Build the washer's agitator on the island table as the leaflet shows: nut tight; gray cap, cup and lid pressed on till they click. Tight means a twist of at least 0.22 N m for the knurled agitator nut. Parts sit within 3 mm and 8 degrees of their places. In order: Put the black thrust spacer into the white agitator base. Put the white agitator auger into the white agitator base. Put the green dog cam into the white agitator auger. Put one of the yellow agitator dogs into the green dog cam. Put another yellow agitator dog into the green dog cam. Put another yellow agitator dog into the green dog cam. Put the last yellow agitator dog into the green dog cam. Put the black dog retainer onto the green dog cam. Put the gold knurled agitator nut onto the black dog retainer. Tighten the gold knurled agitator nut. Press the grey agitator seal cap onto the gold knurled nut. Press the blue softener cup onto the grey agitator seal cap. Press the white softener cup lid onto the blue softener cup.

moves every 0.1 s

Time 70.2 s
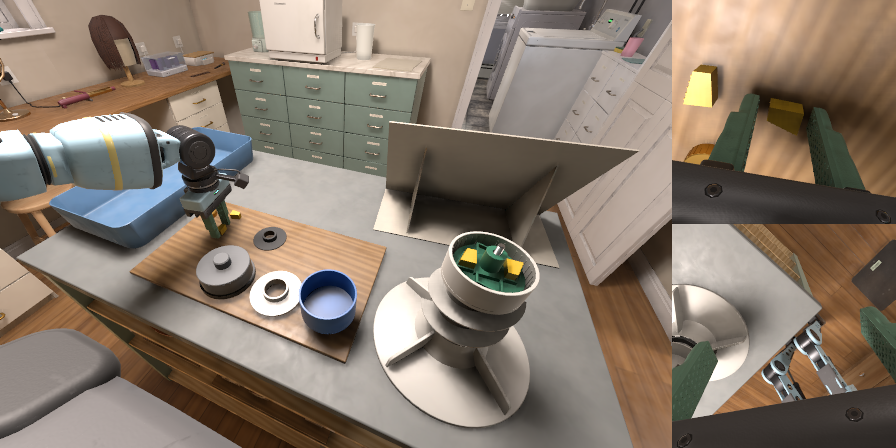C542 R606543269500600500554500416110e631517201 L428612372500600500479500402037e389538309 E523542

hold
hold
hold
hold
L500500500500500500493
L500500500500500500504
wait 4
L503488498500499500500
L509476495500497500500
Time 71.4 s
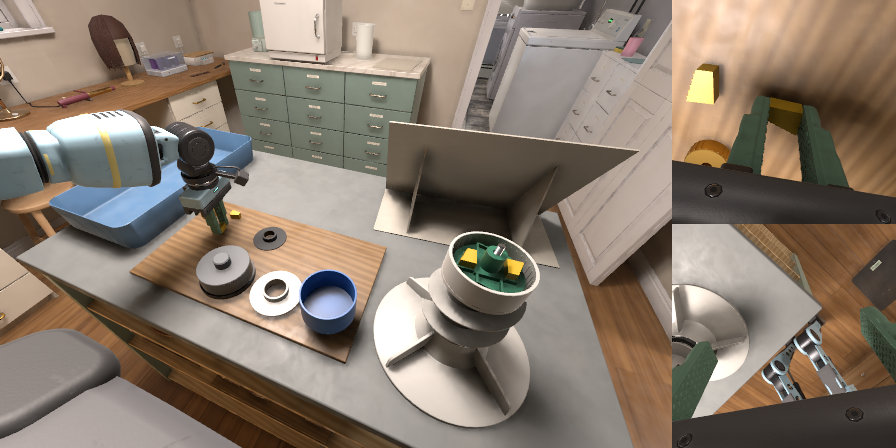C542 R606543269500600500554500416110e631517201 L429609371500600500481500402023e389538308 E523542

L521472487500493500500
L533474479499488500500
L540475475499486500500e506487502
L543475474500486500500e510484504
L543476473500485500500
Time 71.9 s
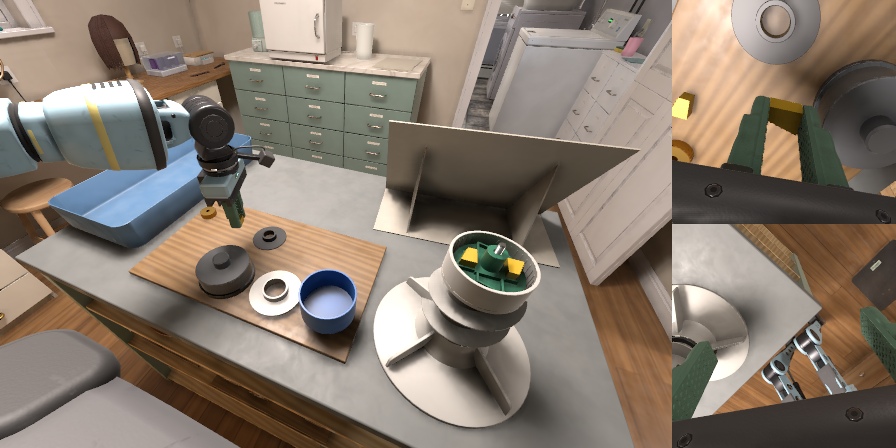C542 R606542268500600500554500416110e631516201 L449594359500600501503501400023e390530308 E523542

L543476473499485500500
L543476473499485500500
L543477473500485500500e522482508
L542476474500485500500
L542476474500485500500
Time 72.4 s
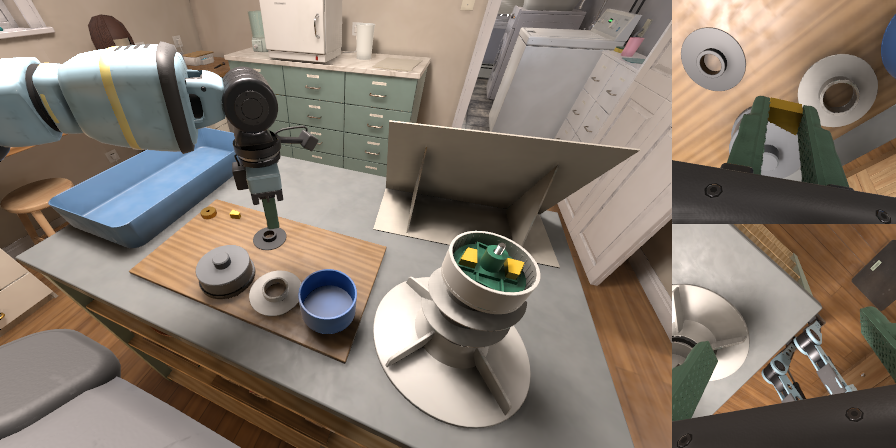C542 R606543269500600500554500416110e631517202 L472581345500600501531501405023e401522312 E523542

L543477474499485500500
L543476474499485500500e531480505
L543476474500485500500e533478503
L543476473500485500500e534478501
L542477473500485499500e534481500
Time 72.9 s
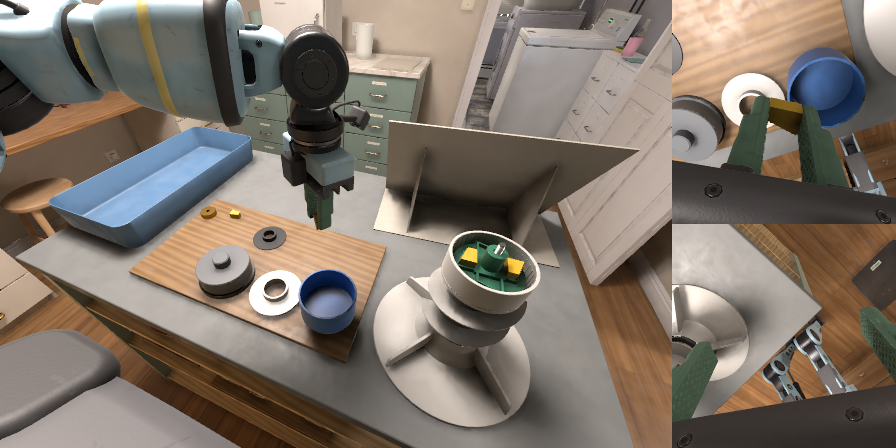C542 R606543268500600500554500416110e631517202 L496568330500600500556500417023e418511315 E523542

L543476474500485499500e538481498
L543476475500485500500e539480495
L543476474500486500500e540480492
L543476474500486500500e540482490
L542477474500485500500e541489491
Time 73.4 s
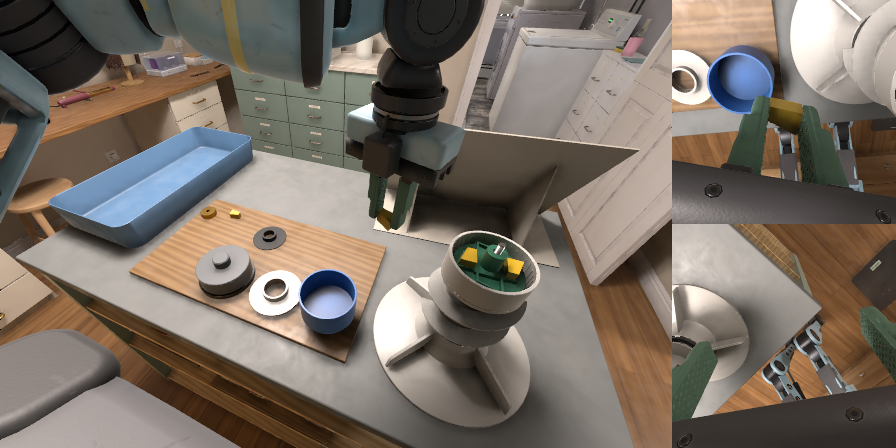C542 R606543268500600500554500416110e631517202 L519555316500600500577500436023e440501312 E523542

L543477474501485500500e542494491
L543479474501485500500e542493487
L544485473500486499500e543491482
L543493473500486499500e541494481
L533503480500489499500e532499486
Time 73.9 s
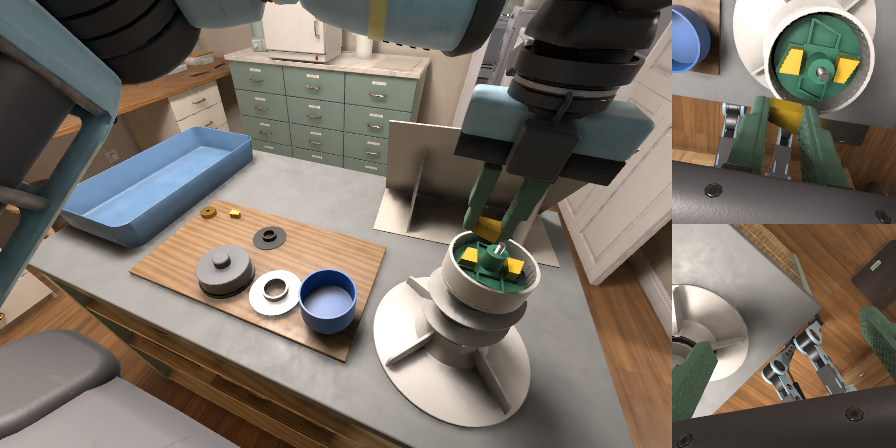C542 R606543268500600500554500416110e631517202 L542547301500600500591500459023e463497304 E523542

L521512488500494499500
L510521495500497500500
L504526498
L501526499
L500523499
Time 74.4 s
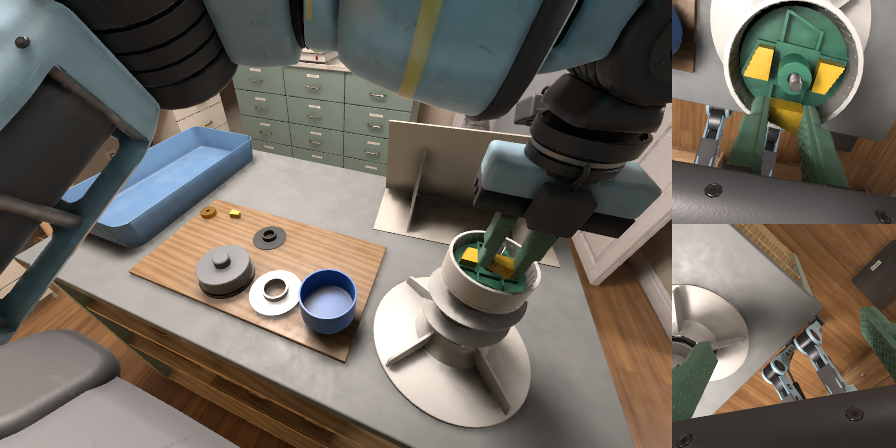C542 R606542268500600500554500416110e631517201 L546559299500600500593500463023e470501303 E523542

L499514500
hold
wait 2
L501500500
hold
L501501500
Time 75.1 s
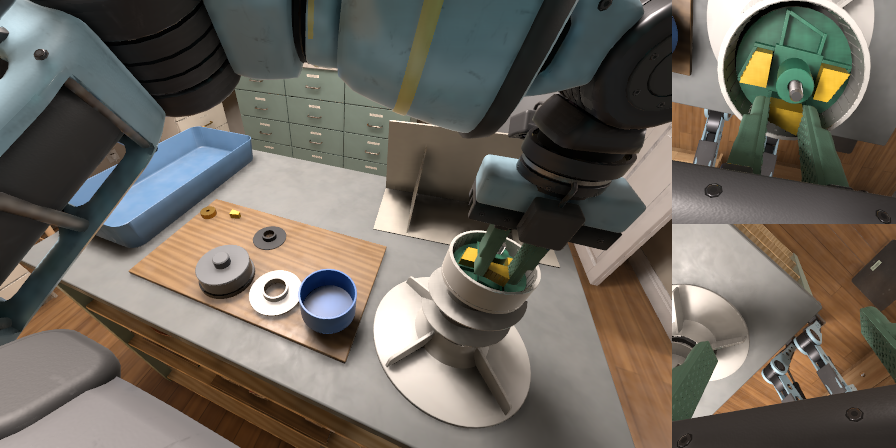C542 R606542268500600500554500416110e631517201 L547561299500600500593500463023e470502304 E523542

hold
L500502500
L500504500e500498499
L500506500
L501506500
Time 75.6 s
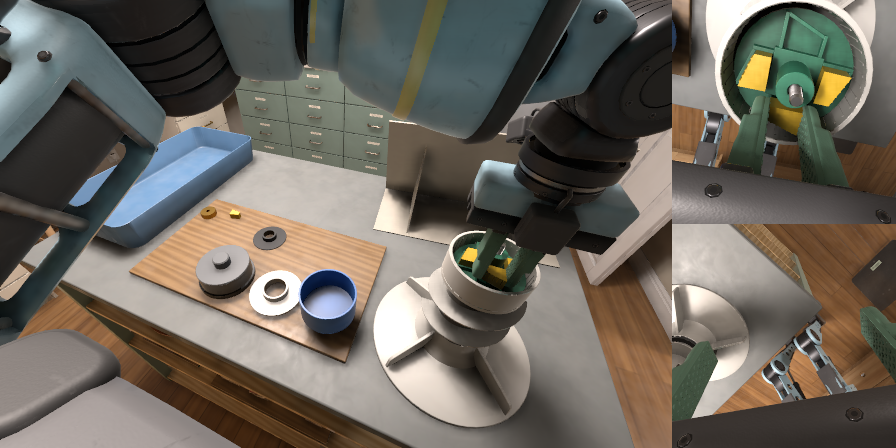C542 R606543269500600500554500416110e631517201 L547563299500600500593500463023e470503304 E523542

L500506500
L500505500
hold
hold
L500501500500500500510
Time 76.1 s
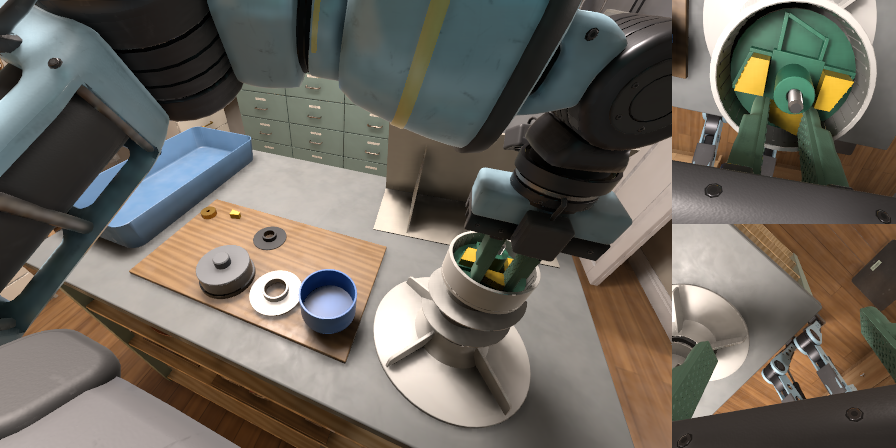C542 R606543268500600500554500416110e631517202 L547565299500600500593500463023e470503305 E523542

L500501500500500500507
hold
hold
hold
hold
L499488500
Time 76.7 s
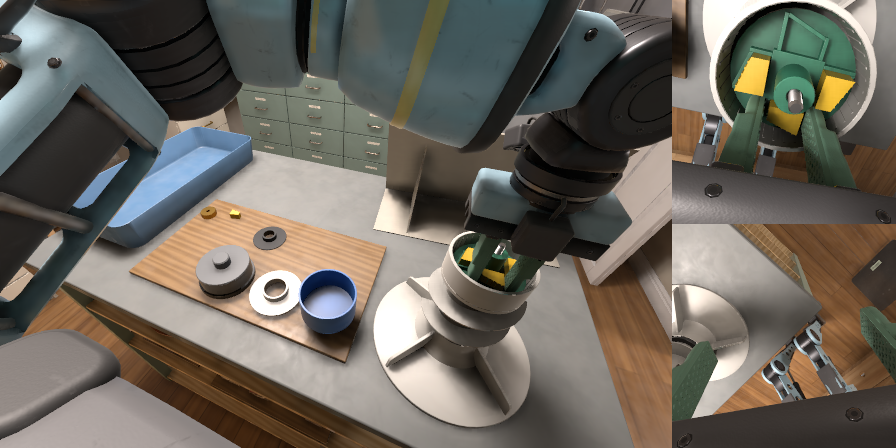C542 R606543268500600500554500416110e631517201 L547565299500600500593500463030e470503305 E523542

L498475501
L495470504
L491474507500499500508
L484481513e483490501
L477490519500499500500
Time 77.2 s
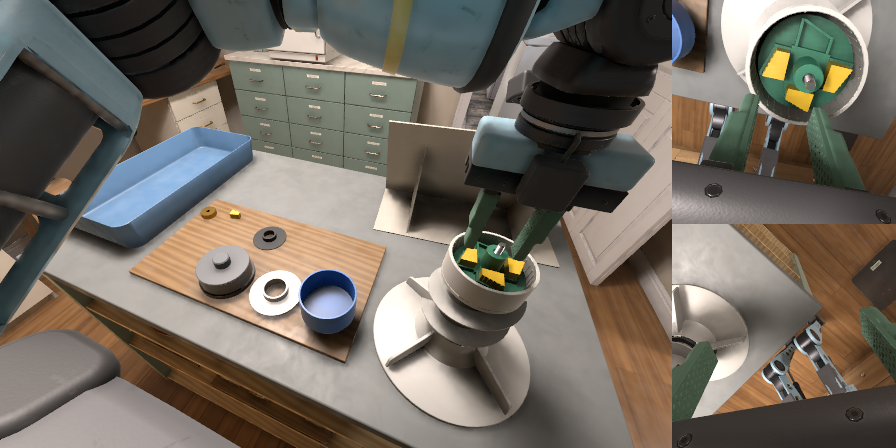C542 R606543268500600500554500416110e631517202 L543552302500600500593500464038e465498304 E523542

L465503526500498500500
L456515533500497500500
L452521537500496500500e454510517
L451523537499496500500e454511514
L451522536499497500500e455513511
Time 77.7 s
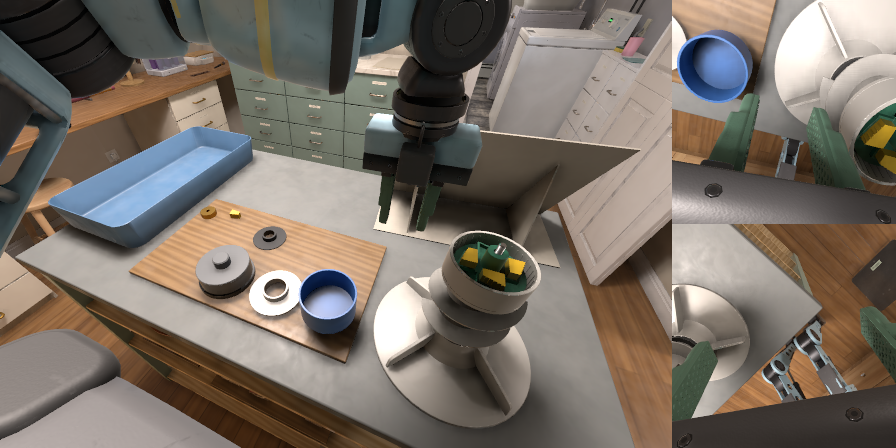C542 R606543268500600500554500416110e631517201 L520559320501600500595499469038e443502312 E523542

L451523537500497501500e456516509
L451524538500497501500e458517506
L451523538500497500500e460517504
L450524537500497500500e462518502
L451523537500497500500e465518500
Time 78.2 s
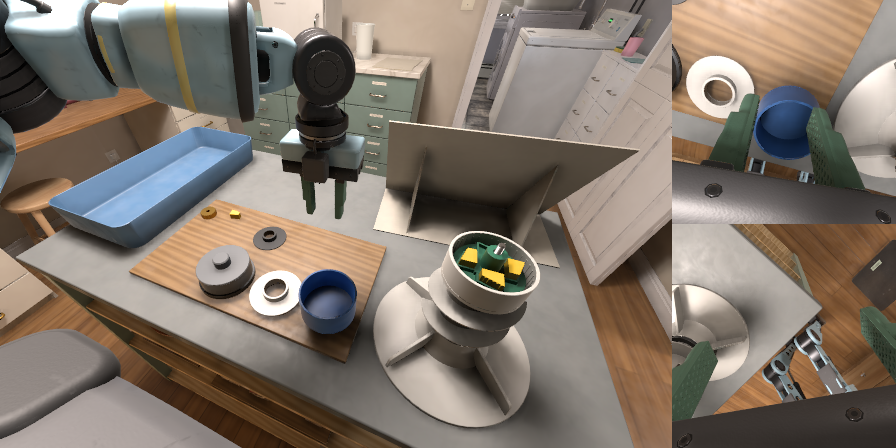C542 R606543269500600500554500416110e631517201 L493572340501600500597499475038e420512315 E523542

L451523538500497500500e469519499
L452523538501496501500e473518498
L451524538501496501500e476517497
L451523537500497500500e479516497
L451523538500497500500e483515497
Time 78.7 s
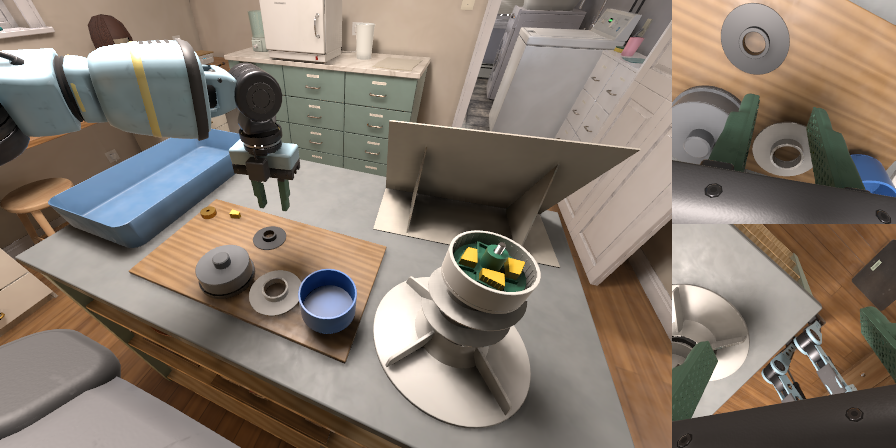C542 R606543268500600500554500416110e631517201 L466585361500600499598500481038e405521314 E523542

L451523538501497500500
L451524538501497500500
L452522537501497500500
L457522534500497501500e504514504
L463521529500497501500e508513506
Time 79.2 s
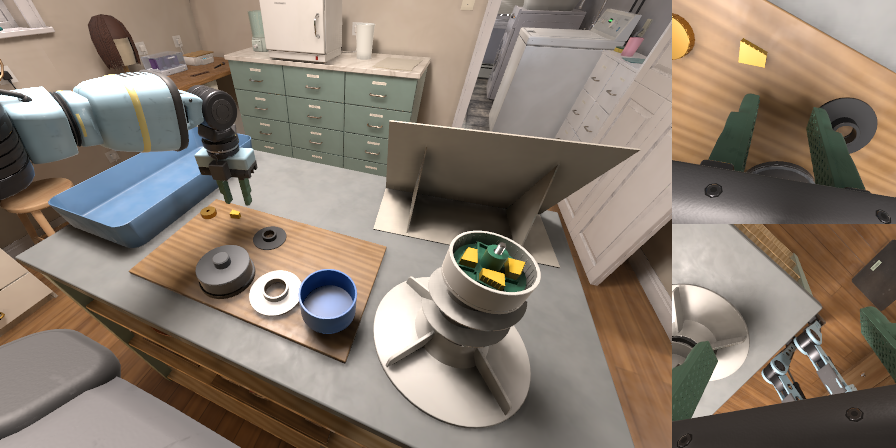C542 R606543269500600500554500416110e631517201 L439598381500600499599500487038e402531315 E523542

L478519519e507511504
L491518509
L498511503501500500500
hold
hold
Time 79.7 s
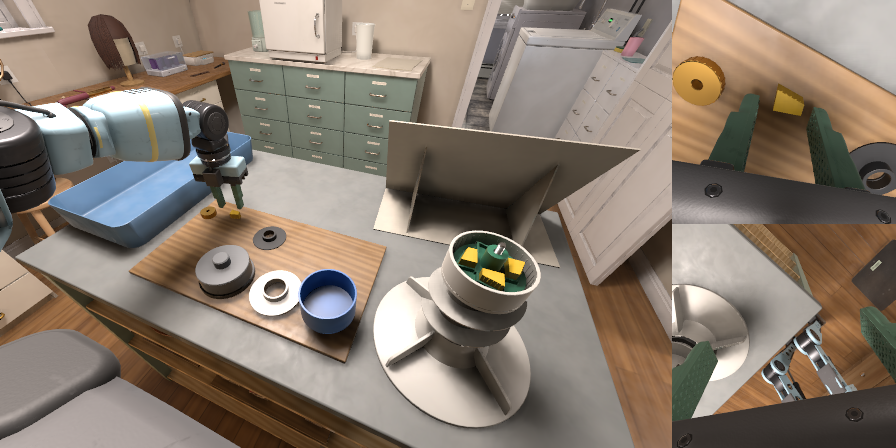C542 R606543268500600500554500416110e631517201 L433605386500600500599500488038e404535316 E523542

hold
L502507499
L504514498
L503516498
L502513499
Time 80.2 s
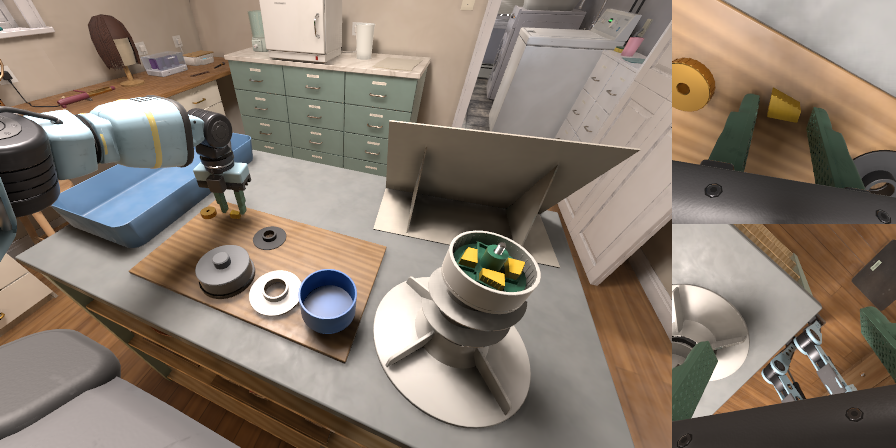C542 R606543268500600500554500416110e631517201 L434610386500600500599500488038e404537317 E523542

L501508499
L500503500
hold
L500500500500500500480
hold
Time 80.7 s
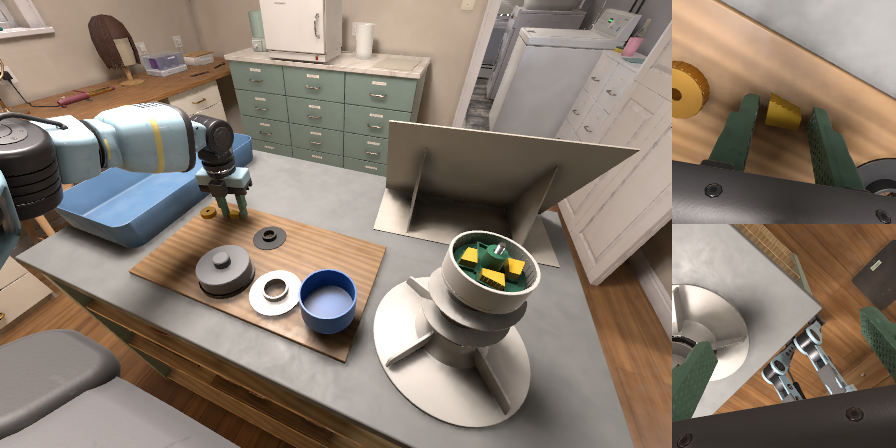C542 R606543268500600500554500416110e631517201 L434612385500600500599500488034e404538317 E523542

hold
hold
hold
L500500500500500500493
L500500500500500500504
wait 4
L502489498
L507478495
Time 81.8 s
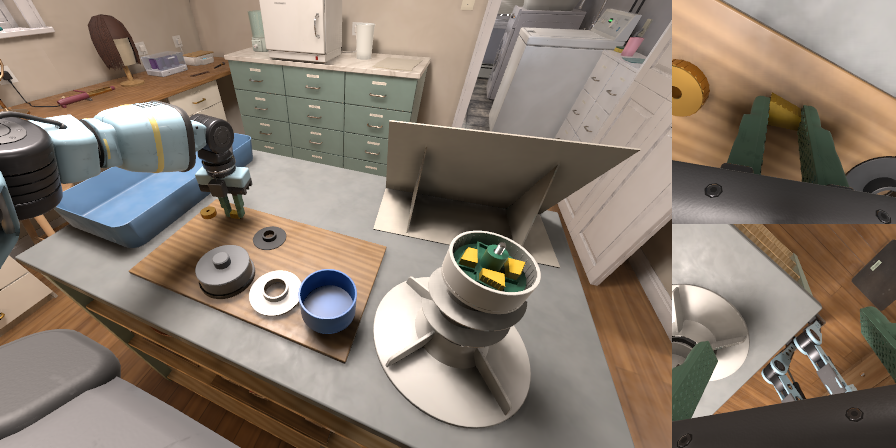C542 R606543268500600500554500416110e631517201 L434610385500600500599500488023e404537316 E523542

L521472487500501500500
L535474478500502500500e500480497
L544475472500503500500
L548475469499503500500
L549475468499503500500
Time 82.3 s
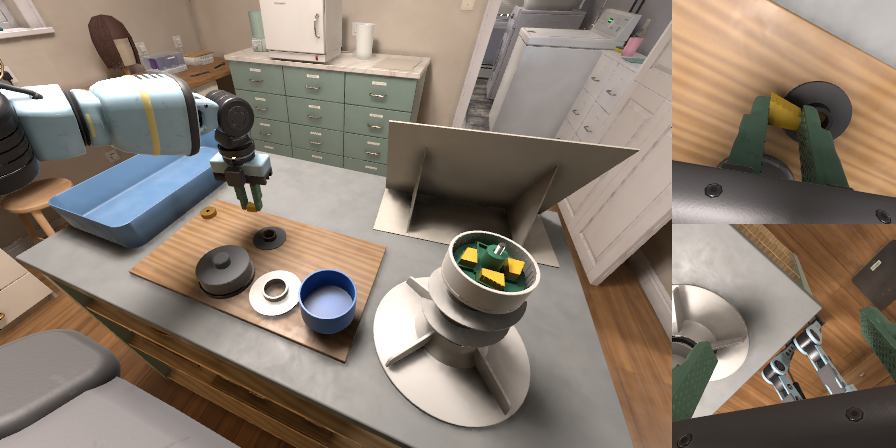C542 R606543268500600500554500416110e631517202 L453596373500600501599500484023e404528315 E523542

L549475469499503500500e515483502
L549476469499504500500e520482503
L549475469500504500500e522483503
L549475468500503500500e524482502
L549476469500503499500e528482502
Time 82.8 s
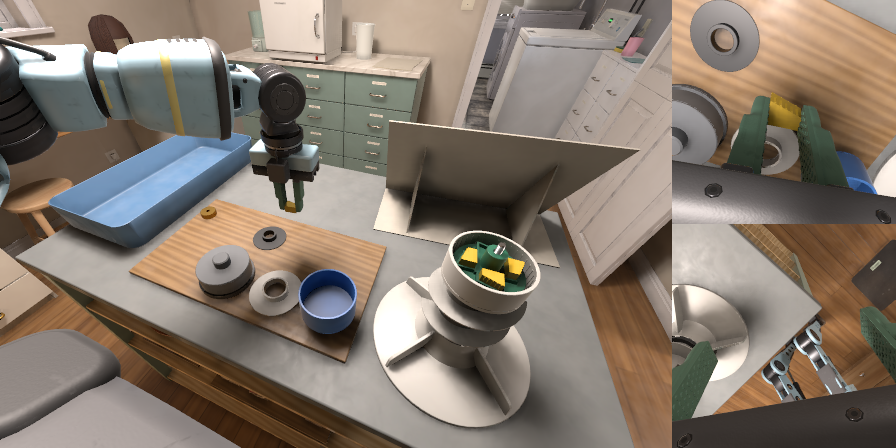C542 R606543268500600500554500416110e631517202 L480582356499600501598501478023e414519316 E523542

L549476469499503499500e530483501
L549475469499503500500
L549475469500503500500
L549476469500503500500e537484496
L549475470500503500500e542484494
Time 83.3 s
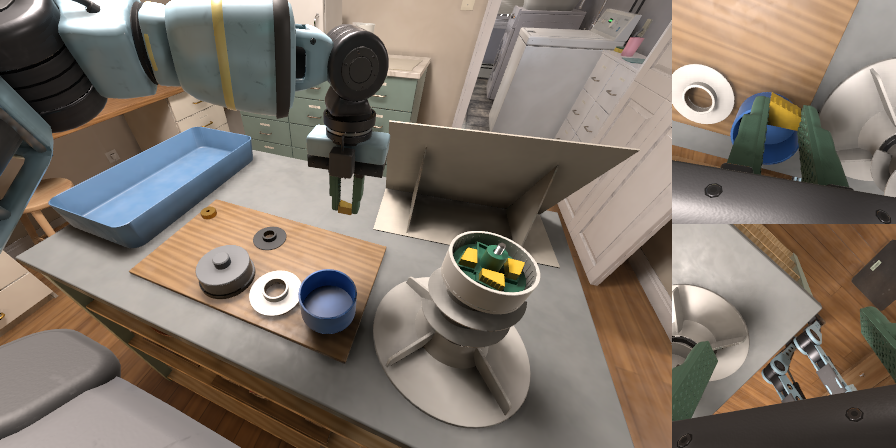C542 R606543268500600500554500416110e631517201 L507569339500600500596500472023e433510316 E523542

L549475470500503500500e542486492
L549478469500503500500e543487489
L550481468500503499500e545491488
L551487468500504499500e547495486
L551493468500504500500e548498483
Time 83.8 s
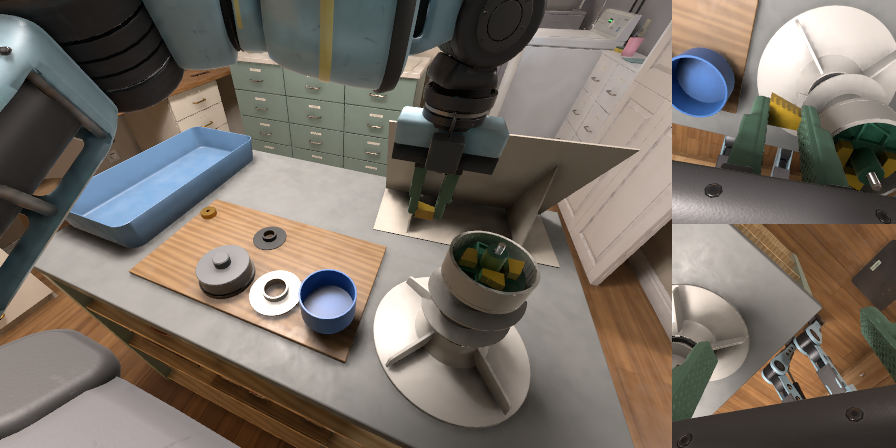C542 R606543268500600500554500416110e631517202 L534558322500600500594500466023e458504310 E523542

L547498471e545501482
L539503476500502499500
L524509485
L510513494
L502510499
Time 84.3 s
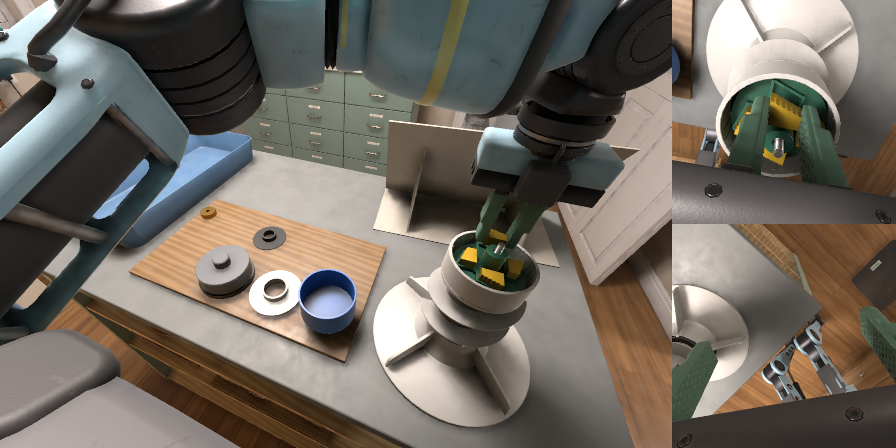C542 R606543268500600500554500416110e631517202 L551560311500600500593500463023e474506304 E523542

hold
L500500500
hold
hold
L500501500
L501501500500501500500
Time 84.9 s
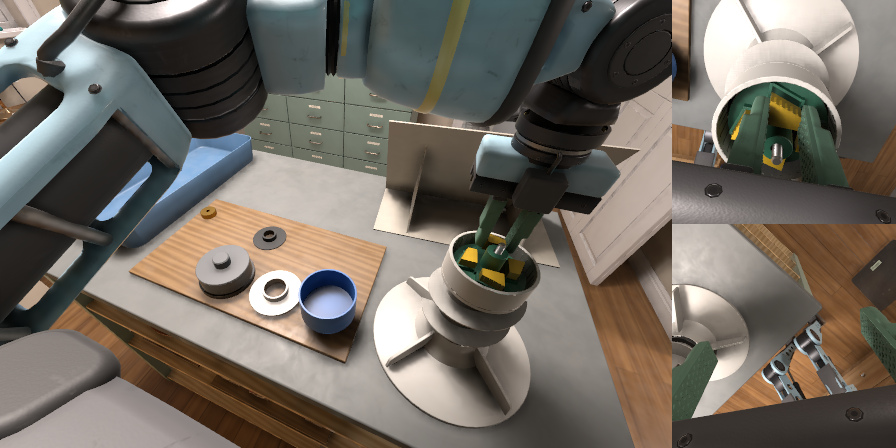C542 R606543268500600500554500416110e631517201 L551562311500600500593499463023e474507304 E523542

L501502500
L501503500
L500506500
L500508500
L499507500
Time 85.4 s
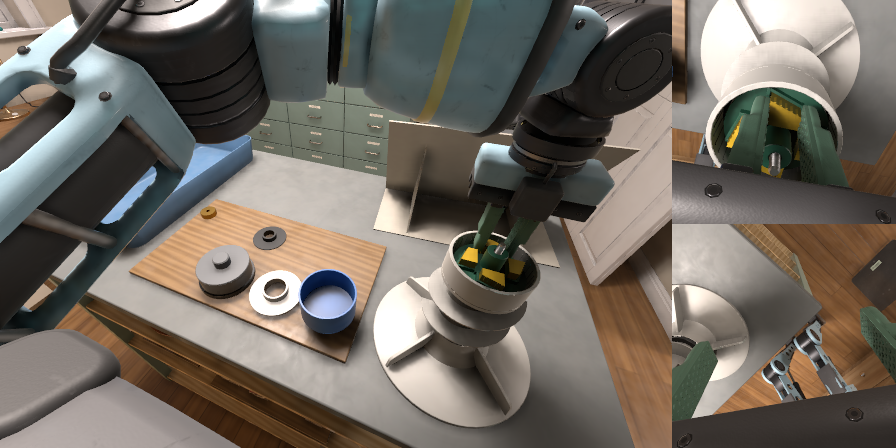C542 R606543268500600500554500416110e631517201 L552564311500600500593499463023e475508305 E523542

L499504500
L500502500
hold
hold
L500501500500500500510
L500501500500500500507
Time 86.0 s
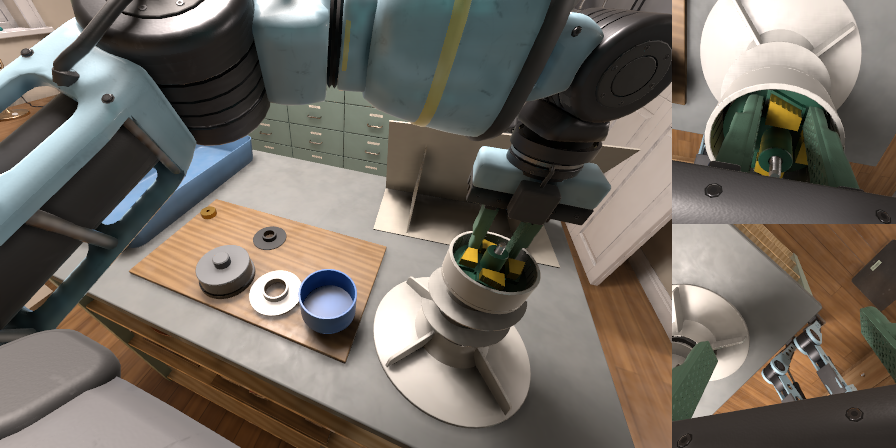C542 R606543268500600500554500416110e631517201 L552565311500600500593500463033e475508305 E523542

hold
hold
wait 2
L500487501
L498475502500501500518e499487494
L489473506501503500500
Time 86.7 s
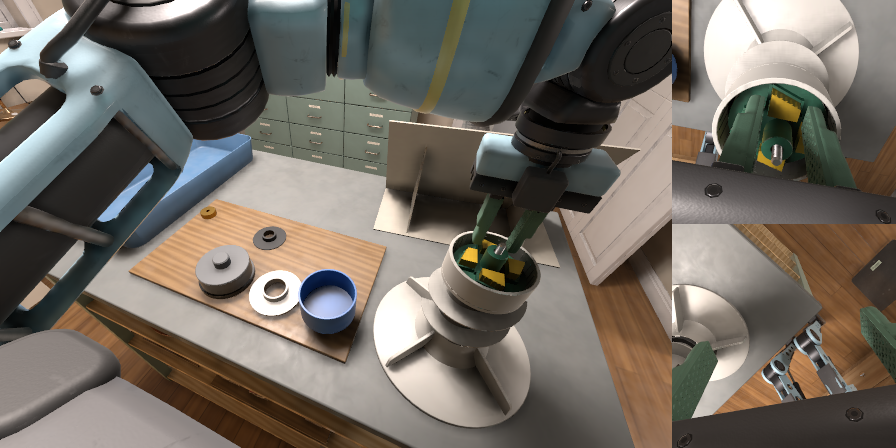C542 R606543269500600500554500416110e631517201 L551560311500600500593499462033e474506304 E523542

L477480513500506500500
L463494522500510500500
L452509529500513500500e454504521
L447521531499515501500e450509521
L449526530499515501500e453515519
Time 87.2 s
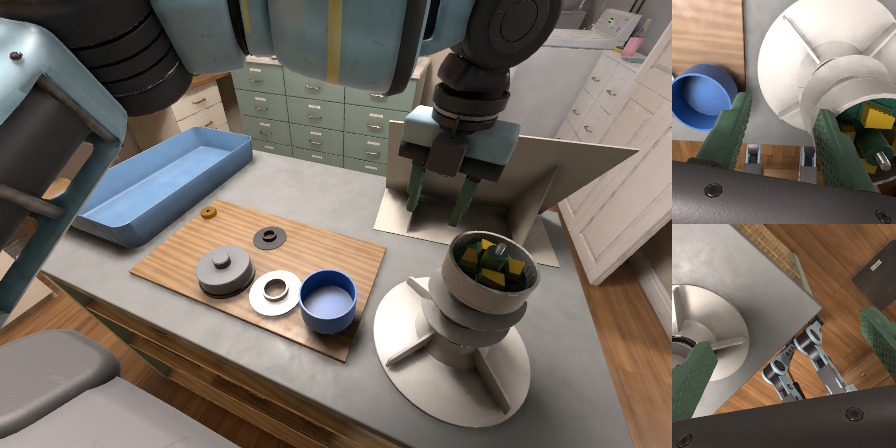C542 R606543268500600500554500416110e631517201 L531560323500600500583500445048e454506312 E523542

L450529529500515500500e453517516
L449530529500515500500e453518512
L449529530500516500500e455519509
L449529530499515500500e457520506
L451528529499515500500e460520503
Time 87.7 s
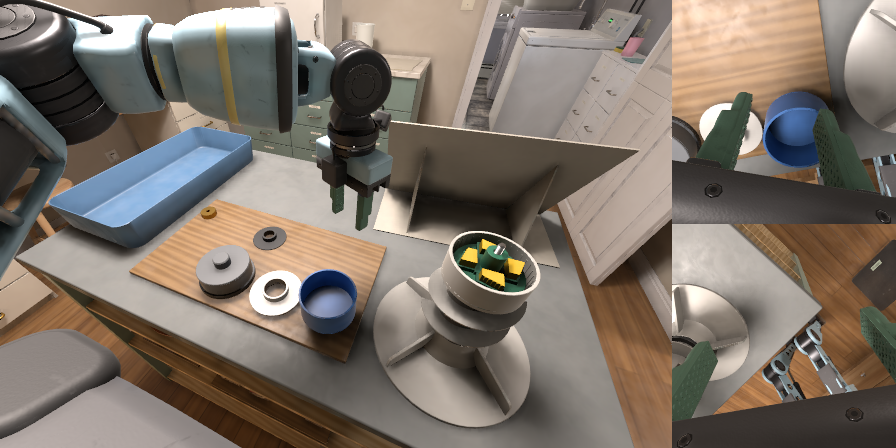C542 R606543269500600500554500416110e631517201 L503575340501600500564499423048e429516318 E523542

L450529529500515501500e461520500
L450529530500515500500e463520498
L450529530500515500500e465520496
L450529530500515500500e469520495
L451529529500515500500e474519495
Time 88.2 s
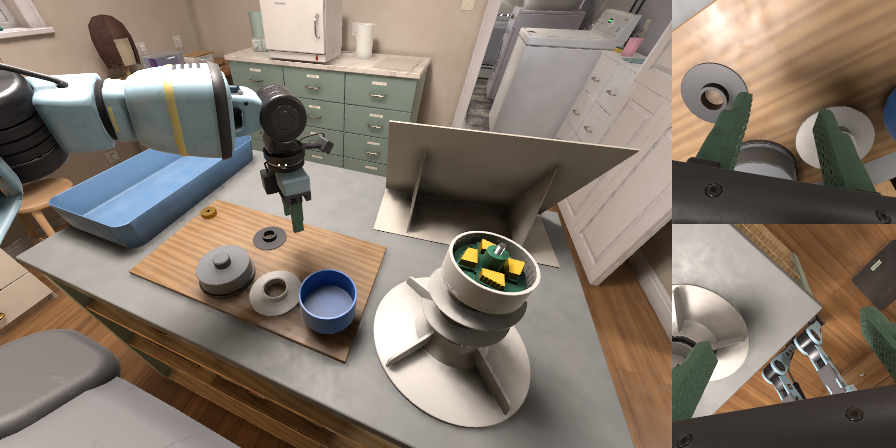C542 R606543268500600500554500416110e631517201 L475591356501600499540499408048e409527317 E523542

L456527527501514500500e479515495
L462525523501512500500e485512496
L476522514500507500500
L489520506500503501500
L497511502
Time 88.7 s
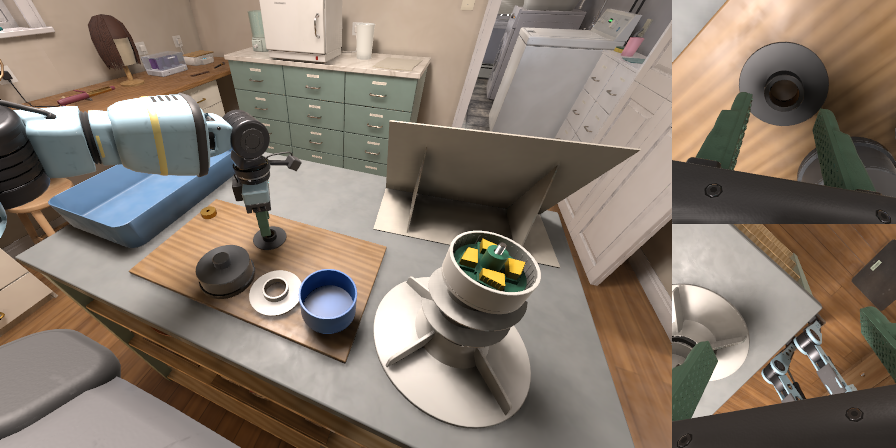C542 R606543268500600500554500416110e631517201 L459604366500600499523499403048e403534316 E523542

hold
hold
L502508500
L504516500
L503518500
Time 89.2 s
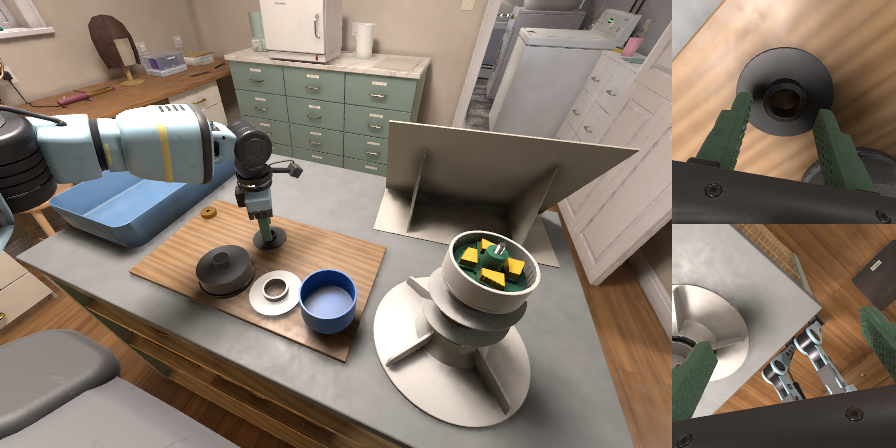C542 R606543268500600500554500416110e631517202 L459609366500600500523500403048e404536316 E523542

L501515500
L500509500
hold
hold
L500500500500500500479
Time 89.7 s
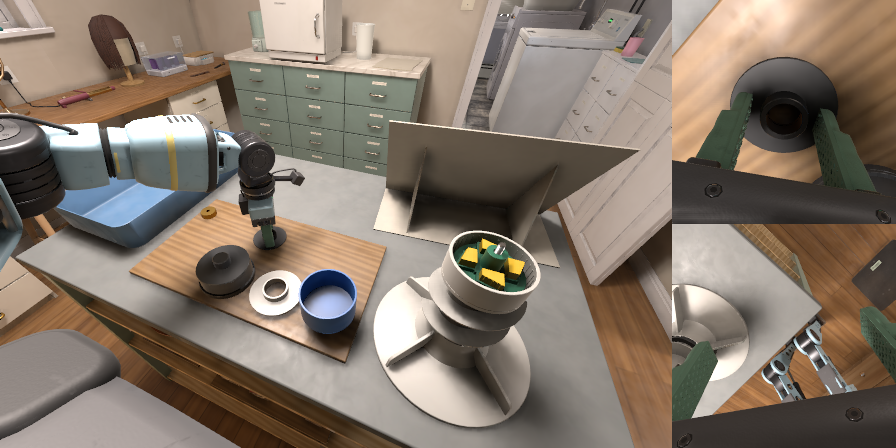C542 R606543268500600500554500416110e631517202 L460613366500600500523500403048e404538317 E523542

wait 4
L500500500500500500492
hold
hold
L503488498
L507476495
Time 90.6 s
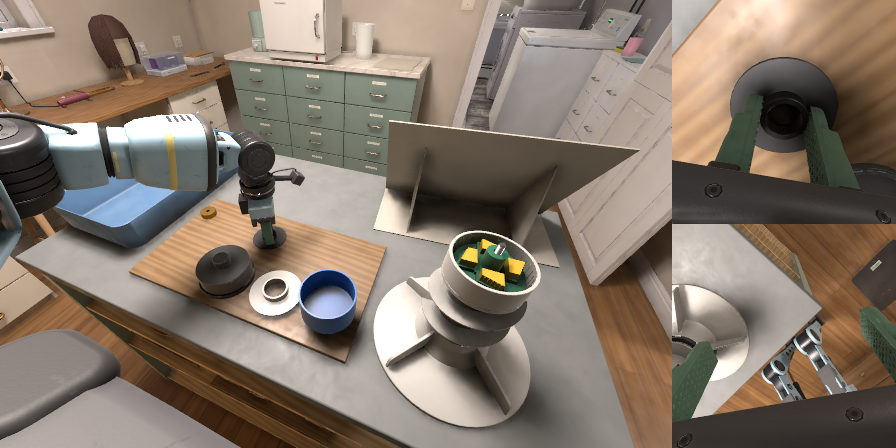C542 R606543268500600500554500416110e631517201 L460611366500600500523500403033e404537316 E523542

L518469487e503484500
L530469479e511482502
L537469476e515482503
L538471474e518485504
L539470474e518485503
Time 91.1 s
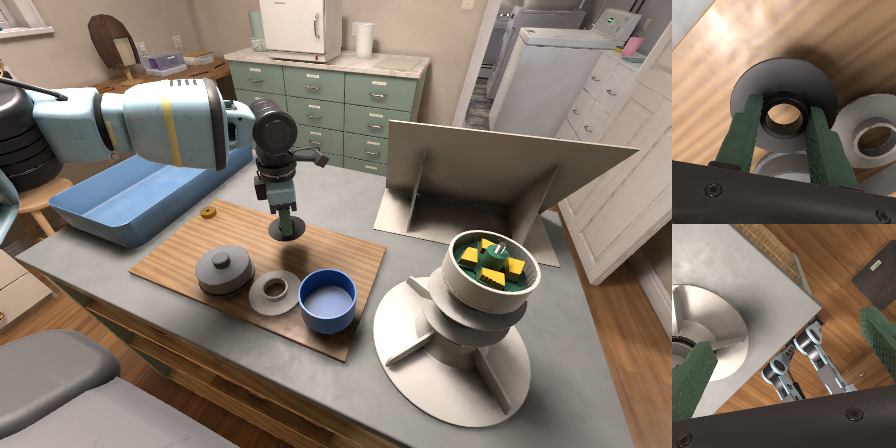C542 R606542268500600500554500416110e631517201 L475594355500600500523500403033e409528317 E523542

L539470473e522483503
L538471474e524481502
L538472474
L539471474
L538471474
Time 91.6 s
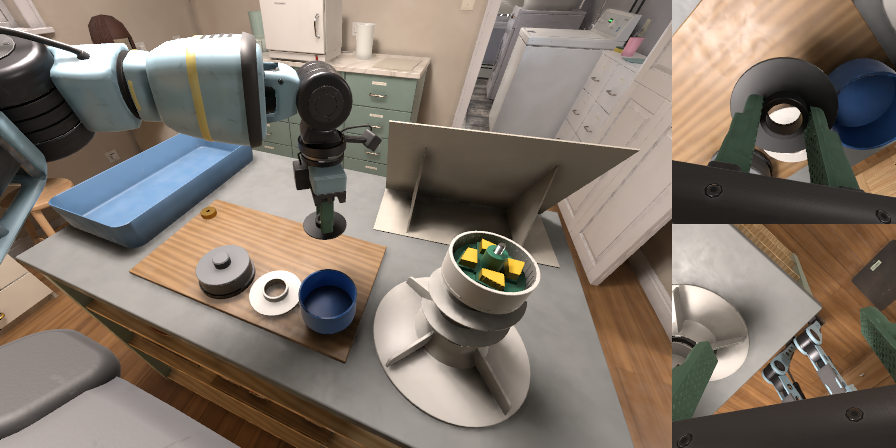C542 R606543269500600500554500416110e631517202 L497578341500600500523500403033e423519319 E523542

L538471474e531481497
L538471474
L539470474
L539471475
L539471474e537482489
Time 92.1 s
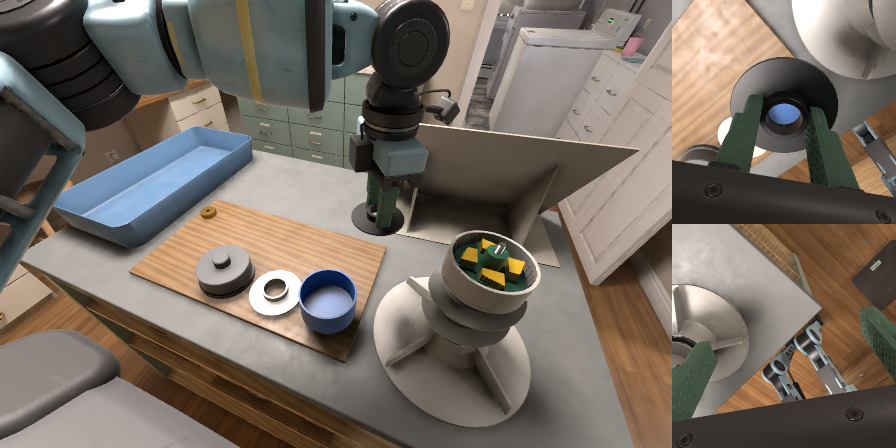C542 R606542268500600500554500416110e631517202 L518562326500600500523500403033e442510316 E523542

L539471474e537481486
L539472474
L539474473
L540482473501500500500
L540491473e539495481
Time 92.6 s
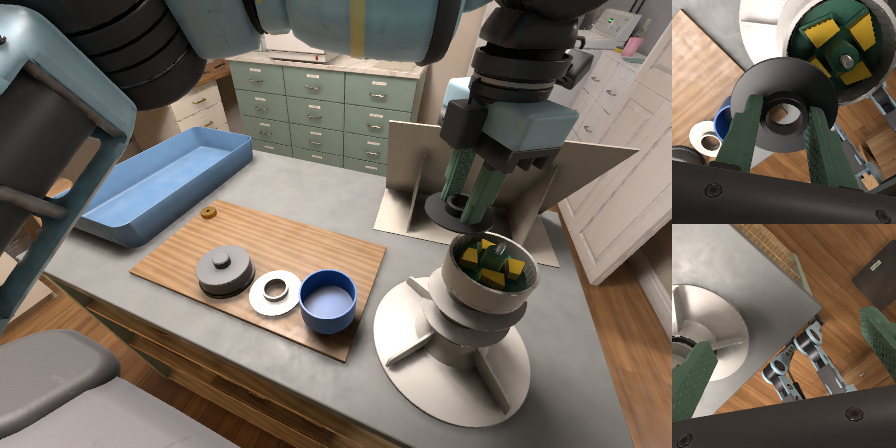C542 R606543268500600500554500416110e631517201 L539548311500600500523500403033e463503308 E523542

L531504479e529499486
L519513488
L508519495
L503520498
L501513499
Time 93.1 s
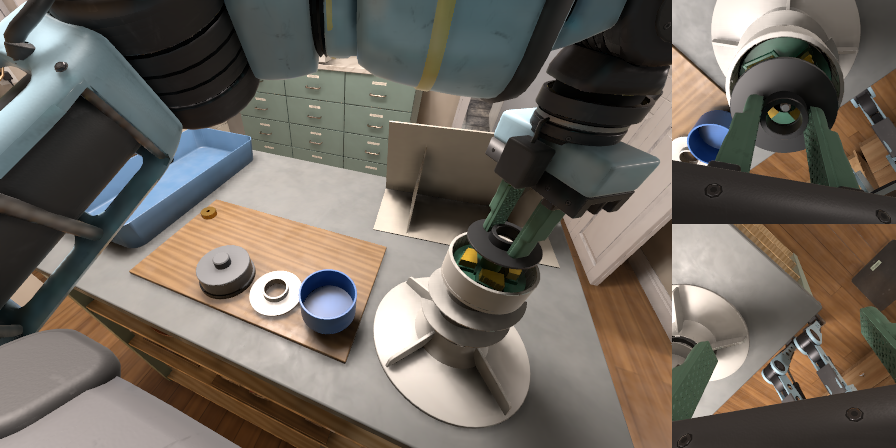C542 R606543269500600500554500416110e631517201 L549555305500600500523500403033e472505305 E523542

hold
hold
hold
L499500501
L500501501
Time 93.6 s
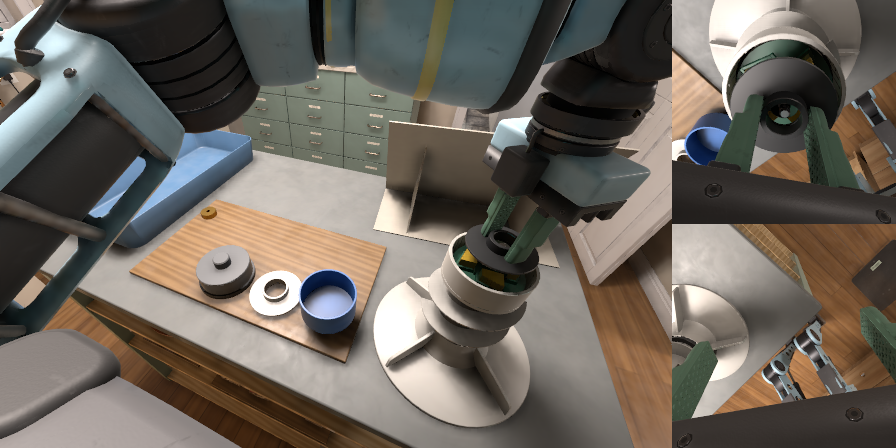C542 R606543269500600500554500416110e631517201 L549556305500600500523500403033e472506305 E523542

L500502501
L500503500
L500503500
L500503500
L500502500
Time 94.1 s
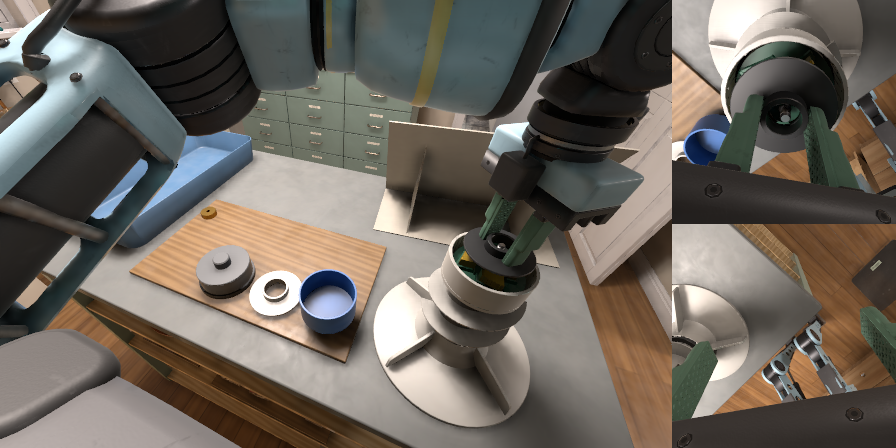C542 R606543269500600500554500416110e631517201 L549558305500600500523500403033e472507306 E523542

L499501500
L499501500
hold
L500501500
L500502500
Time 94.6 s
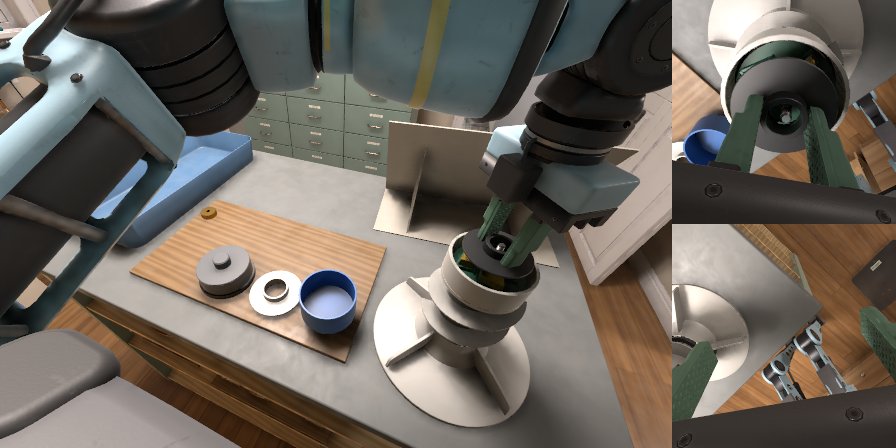C542 R606543269500600500554500416110e631517201 L549558305500600500523500403033e472507306 E523542

L500503500
L500504500
L500505500
L500508500
L500509500
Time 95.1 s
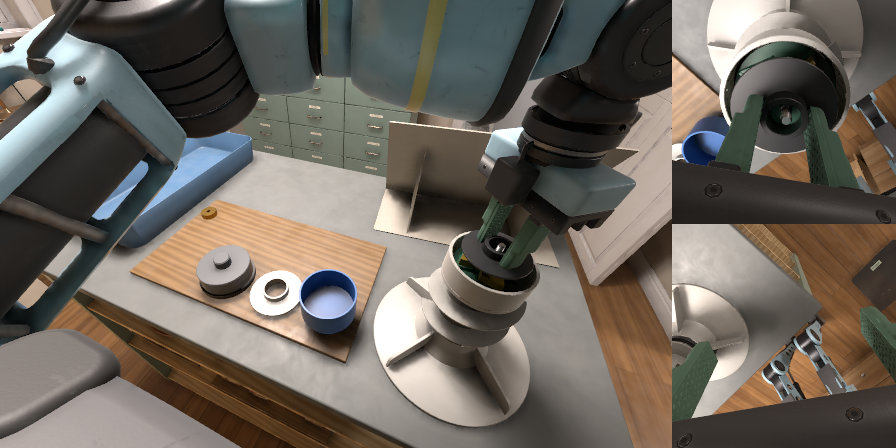C542 R606543269500600500554500416110e631517202 L549559305501600500523500403033e472507307 E523542

L500511500
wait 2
L500508500
L500506500
L500503500e500498498
L500501500e501496497
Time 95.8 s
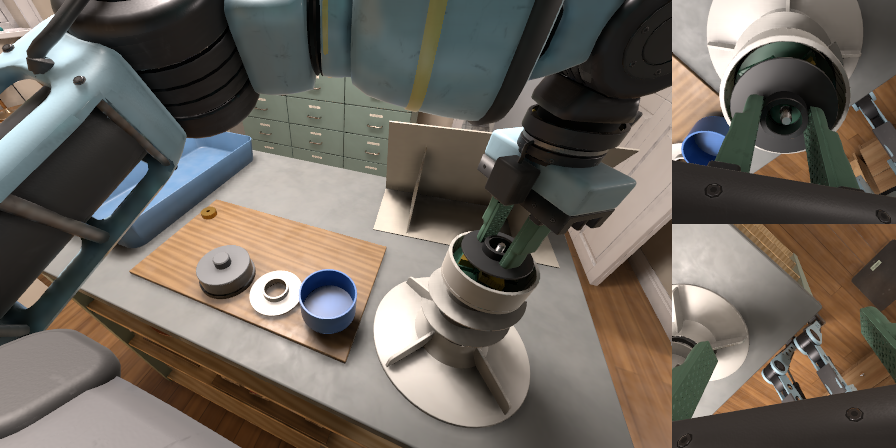C542 R606543269500600500554500416110e631517202 L549559305500600500523500403033e472507306 E523542

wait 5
L500502500
L500503500
hold
hold
hold
L500502499
L500502500
L499503501
L500503501
L501502501
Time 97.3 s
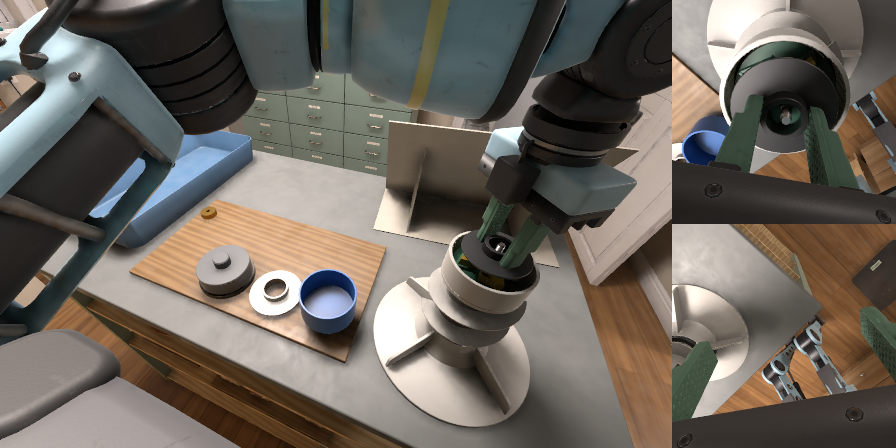C542 R606543269500600500554500416110e631517202 L549559305500600500523500403033e472506306 E523542

hold
L501503500
hold
L501503499
L500503498
L499503498
L500500500
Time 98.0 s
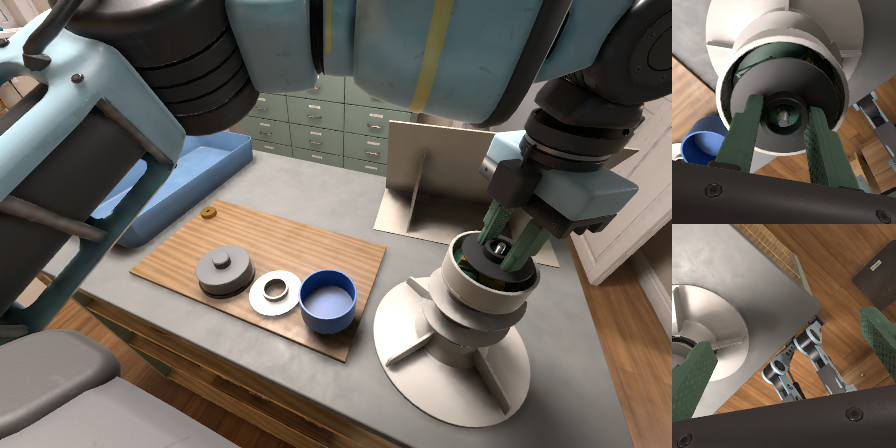C542 R606543268500600500554500416110e631517201 L549559304500600500523500403033e472507306 E523542

L500500501
L500502501
L500503501
L500503500
L500503500
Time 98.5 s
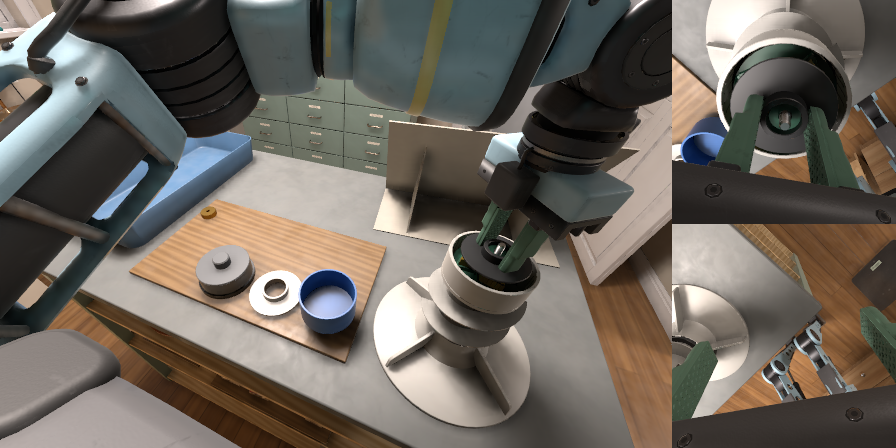C542 R606543268500600500554500416110e631517201 L549560305500600500523500403033e472507306 E523542

L500503500
L500503500
L500503500
L500502500
L500502500
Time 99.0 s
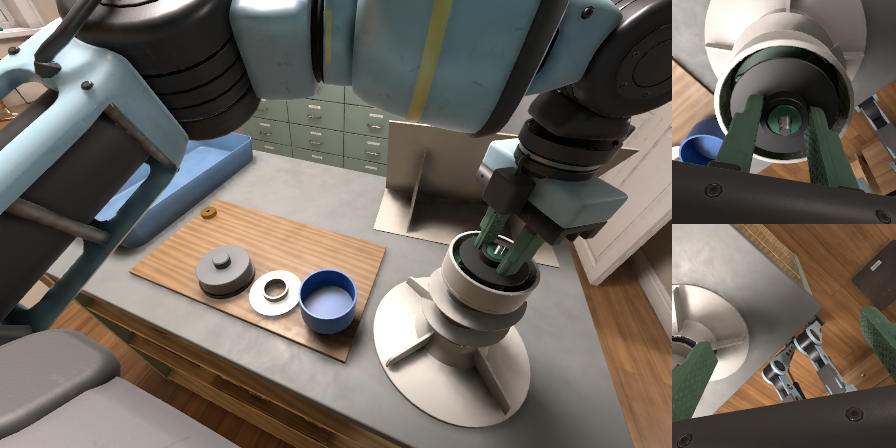C542 R606543268500600500554500416110e631517201 L549562305500600500523500403033e472508306 E523542

L500503500
L500504500
hold
hold
hold
L500503500
hold
hold
L500500500
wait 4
L500500500500500500511
